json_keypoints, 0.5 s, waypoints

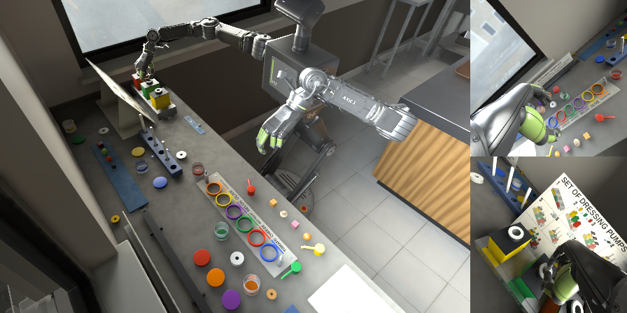R 518 -571 136, 0 -1 -100, 92 39 0, 2, tips 18 34 106, 18 57 108, 6 44 63, -10 42 56, -22 41 51. L 425 327 348, -1 0 -100, -100 0 1, 58, tips 15 -11 124, 24 -83 125, 7 -83 125, -10 -40 66, -22 -39 60. Base. Camera 872 785 962, -38 -57 -73, -83 55 1
{"right": {"points": [517.8, -570.1, 256.4, 507.8, -575.6, 136.4, 527.8, -567.1, 136.3], "thumb": [17.7, 33.9, 106.1], "index": [18.4, 57.2, 107.8], "middle": [6.5, 44.2, 63.2], "ring": [-10.2, 41.9, 56.3], "little": [-21.7, 41.5, 51.1]}, "left": {"points": [425.9, 326.4, 467.8, 385.9, 327.0, 348.2, 463.4, 326.9, 347.4], "thumb": [14.7, -10.6, 124.3], "index": [24.1, -83.2, 125.2], "middle": [6.7, -83.1, 125.3], "ring": [-9.7, -40.1, 65.8], "little": [-21.6, -38.8, 59.6]}, "base": [0.0, 0.0, 0.000]}

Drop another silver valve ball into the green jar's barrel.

{"right": {"points": [518.4, -570.4, 255.5, 501.4, -578.8, 135.6, 535.2, -564.4, 135.4], "thumb": [17.3, 24.0, 107.5], "index": [17.3, 68.5, 107.1], "middle": [6.5, 44.2, 69.2], "ring": [-10.2, 40.9, 58.3], "little": [-20.7, 38.4, 54.1]}, "left": {"points": [426.3, 326.5, 467.7, 386.2, 326.9, 348.1, 463.9, 326.8, 347.3], "thumb": [14.8, -11.2, 124.5], "index": [24.1, -83.4, 125.2], "middle": [6.6, -82.5, 125.3], "ring": [-9.8, -40.0, 65.8], "little": [-21.4, -38.8, 59.6]}, "base": [0.2, -0.1, 0.000]}
